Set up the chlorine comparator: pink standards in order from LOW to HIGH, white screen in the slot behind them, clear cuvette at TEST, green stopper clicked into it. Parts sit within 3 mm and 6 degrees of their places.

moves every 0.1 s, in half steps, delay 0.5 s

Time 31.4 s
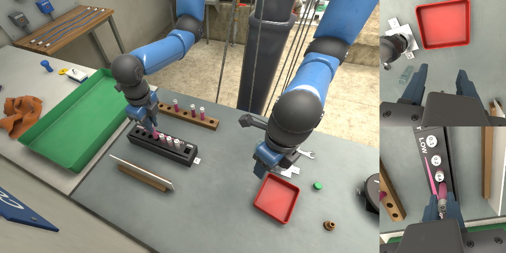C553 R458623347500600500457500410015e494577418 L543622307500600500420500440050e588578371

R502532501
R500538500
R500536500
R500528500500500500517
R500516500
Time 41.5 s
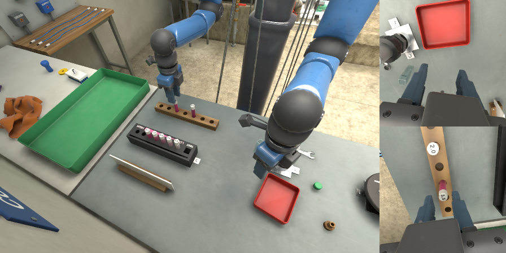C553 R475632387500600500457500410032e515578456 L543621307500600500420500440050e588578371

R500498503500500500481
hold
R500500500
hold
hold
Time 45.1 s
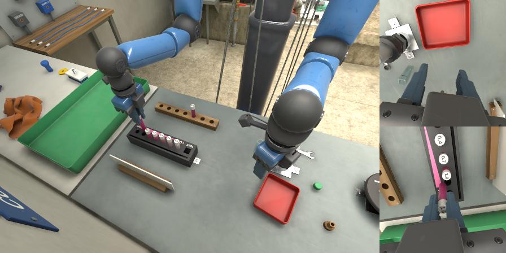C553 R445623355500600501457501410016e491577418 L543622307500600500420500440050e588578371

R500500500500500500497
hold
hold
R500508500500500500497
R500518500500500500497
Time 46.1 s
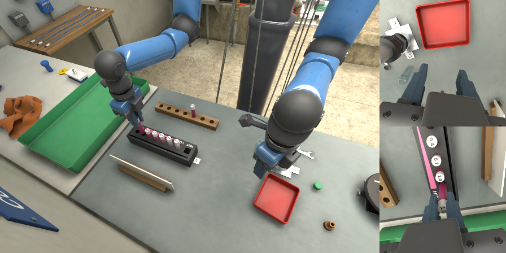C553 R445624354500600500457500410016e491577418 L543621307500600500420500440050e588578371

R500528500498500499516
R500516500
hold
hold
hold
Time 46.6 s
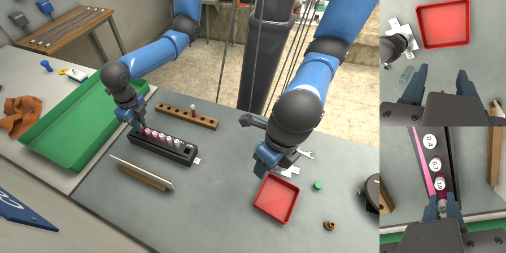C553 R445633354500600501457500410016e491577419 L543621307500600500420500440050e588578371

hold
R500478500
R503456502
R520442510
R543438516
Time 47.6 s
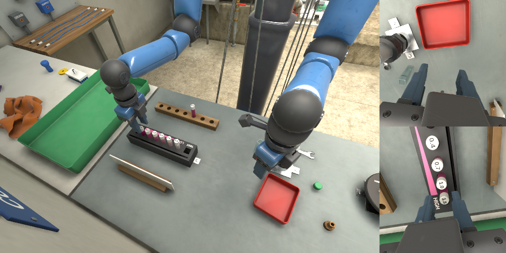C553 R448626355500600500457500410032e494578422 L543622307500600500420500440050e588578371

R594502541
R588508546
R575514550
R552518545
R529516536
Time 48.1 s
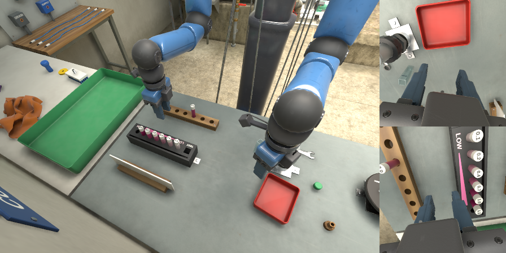C553 R473623365500600500457500410032e505580439 L543621307500600500420500440050e588578371

R512510518
hold
R500500500
hold
R500504500
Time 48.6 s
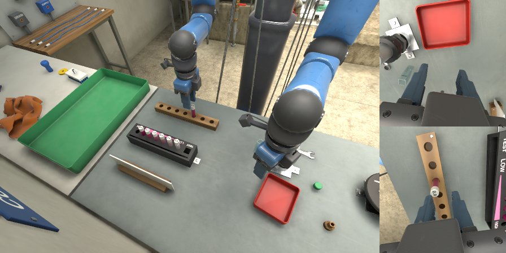C553 R492626377500600500457500410032e508578455 L543621307500600500420500440050e588578371

R500522500
R500538500
R500544500
R501540498
R500524500
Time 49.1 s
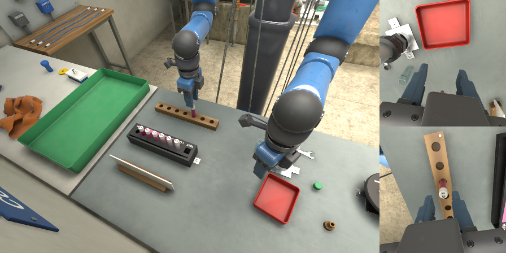C553 R493627378500600500457500410032e509578456 L543622307500600500420500440050e588578371

hold
R500500500
R500500500500500500481
hold
R500498500
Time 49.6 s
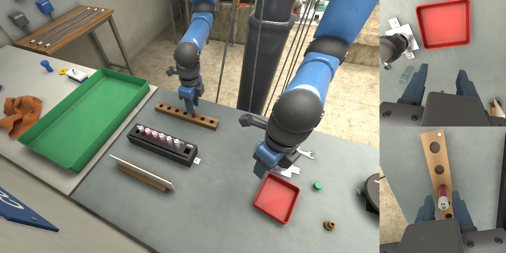C553 R493637378500600500457500410032e509578456 L543621307500600500420500440050e588578371

hold
hold
hold
hold
R500500500500500500497
R500500500500500500497
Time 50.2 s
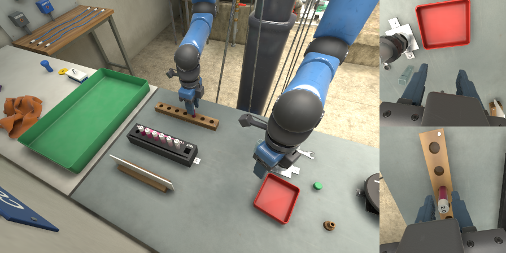C553 R493637378500600500457500410016e509578456 L543621307500600500420500440050e588578371

R500500500500500500497
R500500500500500500497
R500500500500500500497
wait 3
R500480500
R498458499
R490436497
R475426494
R445448490
R417476485
R402490481502500501497
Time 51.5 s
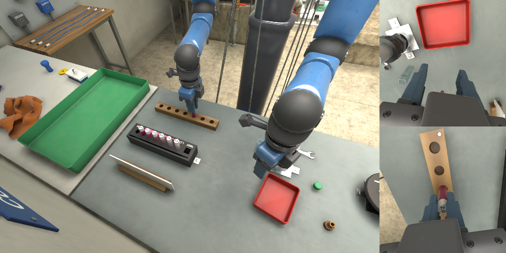C553 R493634378500600500457500410016e509578456 L543621307500600500420500440050e588578371

R399496479502500501497
R401498480499500502497
R401498480499500502497
R403500477500500503497
R406502469500500503497
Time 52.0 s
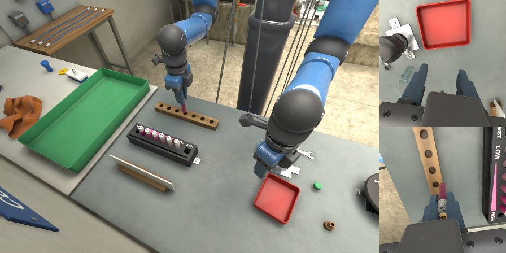C553 R478621375501600500457500410016e508580445 L543621307500600500420500440050e588578371

R420506454500500500497
R437508444500500500497
R458510449499500502497
R477508464499500502497
R491502481
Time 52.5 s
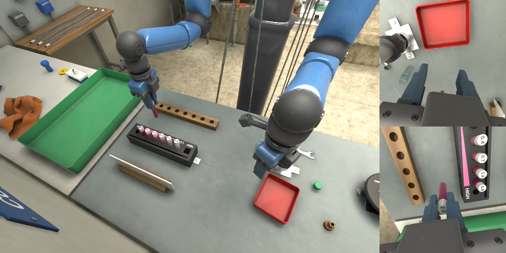C553 R451621369500600500457500410016e497579429 L543621307500600500420500440050e588578371

hold
hold
hold
R500510500500500500497
R500520500500500500497
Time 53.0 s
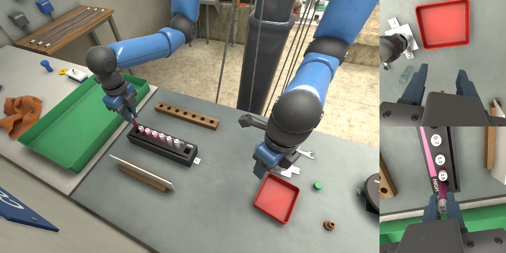C553 R438623357500600500457500410016e488576418 L543622306500600500420500440050e588578371

R502524501500500500497
R502524501500500500497
R502532501
R502540501
R500538500500500500497
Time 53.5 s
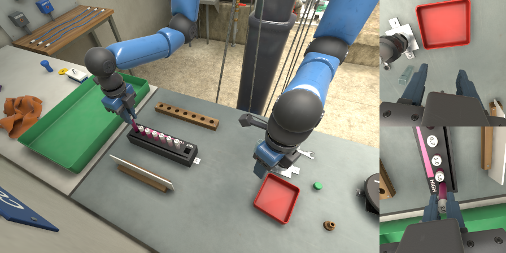C553 R438624357500600500457500410016e489576419 L543621307500600500420500440050e588578371

R500530500500500500516
R500516500
hold
hold
hold
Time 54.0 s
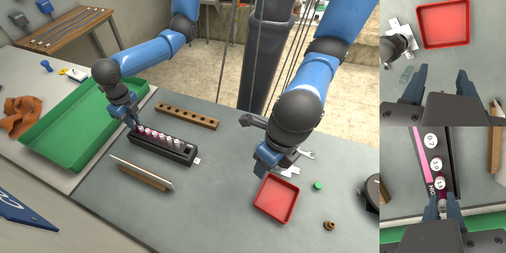C553 R438633357500600500457500410016e489576419 L543621307500600500420500440050e588578371

hold
hold
hold
hold
R500478500
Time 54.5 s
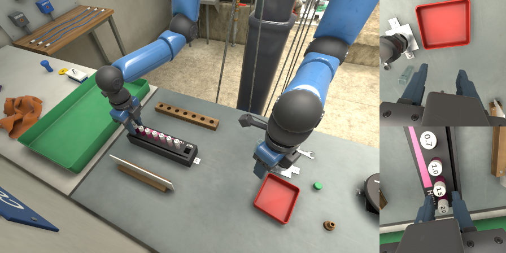C553 R438636357500600500457500410032e489576419 L543621307500600500420500440050e588578371

R501456498
R505438484
R509432464
R514454436
R520484411
R523500400
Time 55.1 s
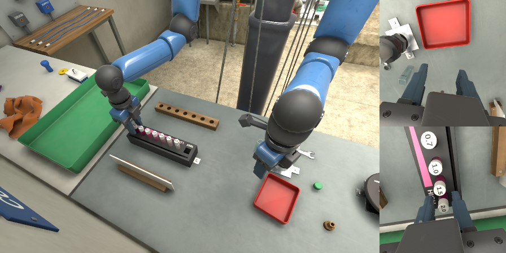C553 R438633357500600500457500410032e489576419 L543622307500600500420500440050e588578371

R523502400
R522502405500500500500
R521502414
R515500435
R510500455
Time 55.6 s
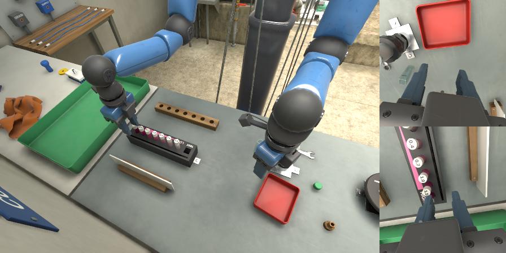C553 R442622341500600500457500410032e485571406 L543621307500600500420500440050e588578371

R505500479
hold
hold
hold
hold
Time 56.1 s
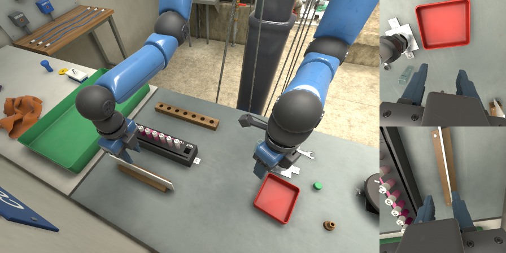C553 R447623318500600501457501410032e482562389 L543622307500600500420500440050e588578371

R500520500
R501540498
R501550498
R498552499
R500544500
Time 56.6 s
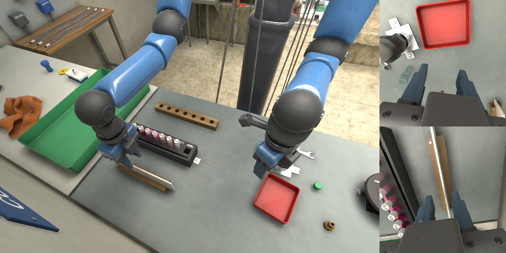C553 R448623317500600500457500410032e482562389 L543621307500600500420500440050e588578371

R500532500
R500518500
hold
hold
R502498501500500500469
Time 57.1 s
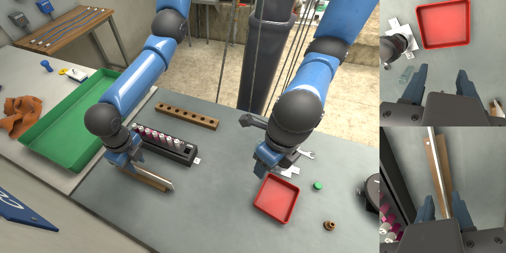C553 R448635317500600500457500410032e481560387 L543622307500600500420500440050e588578371

hold
R500500500
hold
hold
hold
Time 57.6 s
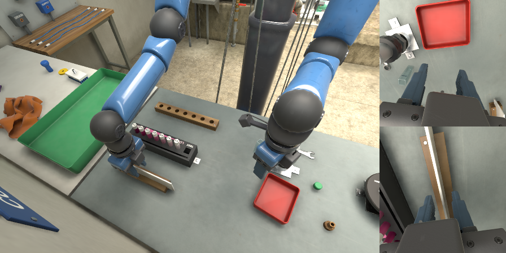C553 R448638317500600500457500410032e481560387 L543621307500600500420500440050e588578371

hold
hold
hold
hold
R500476500
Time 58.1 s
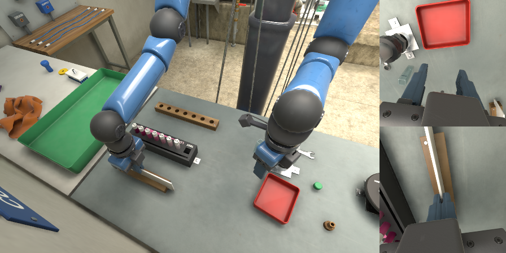C553 R448638317500600500457500410003e481560387 L543622307500600500420500440050e588578371

R500452503
R510434517496500502500
R519432536492500504500
R531454562488500506500
R539482583484500508500
R539500583484500508500
R534506569486500505500
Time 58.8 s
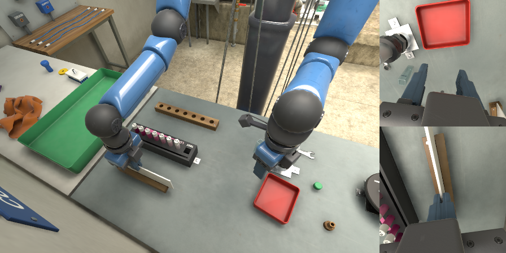C553 R448629318499600499457499410003e483563391 L543622306500600500420500440050e588578371

R526508553493500503500
R517510537
R509508519
hold
hold
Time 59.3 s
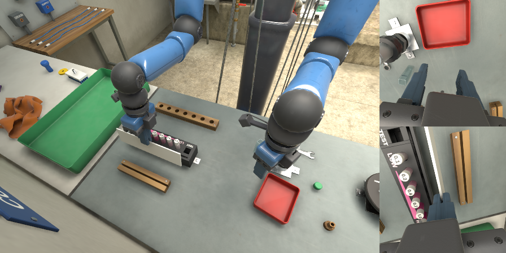C553 R458623337493599485457483411003e495577417 L543621307500600500420500440050e588578371

hold
R502504501
R502510501
R502510504
R502506504
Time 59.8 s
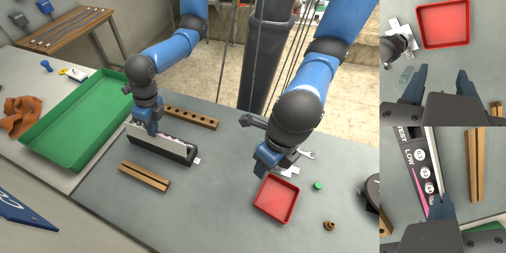C553 R460625342492599485457483411003e498578423 L543622307500600500420500440050e588578371

hold
R502502504
R502502504
R502502504501500498500
R498502499509500494500
